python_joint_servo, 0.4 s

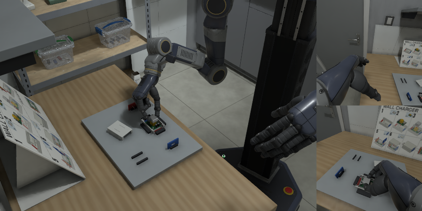R joints 66 3 -43 121 29 -85 11, 433 -224 877, 13 47 -87, 96 -27 0, 7, tips 16 31 124, 15 63 125, 6 44 65, -10 42 57, -22 41 52. L joints 41 56 -25 106 61 -96 45, 516 184 1122, 12 -65 -75, -99 -10 -7, 96, tips 15 12 123, 21 -106 124, 4 -106 125, -13 -107 122, -28 -104 102. Torso joints 551. Base. Camera 1041 339 1605, -58 -51 -64, -64 77 -3
right.servo_j([1.153, 0.049, -0.756, 2.115, 0.506, -1.486, 0.193])
right.gripper.move(0.007)
right.move_thumb(0.016, 0.031, 0.124)
right.move_index(0.015, 0.063, 0.125)
right.move_middle(0.006, 0.044, 0.065)
right.move_ring(-0.010, 0.042, 0.057)
right.move_little(-0.022, 0.041, 0.052)
left.servo_j([0.708, 0.982, -0.435, 1.856, 1.059, -1.680, 0.779])
left.gripper.move(0.096)
left.move_thumb(0.015, 0.012, 0.123)
left.move_index(0.021, -0.106, 0.124)
left.move_middle(0.004, -0.106, 0.125)
left.move_ring(-0.013, -0.107, 0.122)
left.move_little(-0.028, -0.104, 0.102)
torso.move(0.551)
base.move(0.000, 0.000, 0.000)

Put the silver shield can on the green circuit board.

right.servo_j([1.149, 0.038, -0.758, 2.110, 0.487, -1.468, 0.189])
right.gripper.move(0.000)
right.move_thumb(0.017, 0.037, 0.123)
right.move_index(0.016, 0.057, 0.124)
right.move_middle(0.006, 0.045, 0.064)
right.move_ring(-0.010, 0.043, 0.057)
right.move_little(-0.022, 0.042, 0.052)
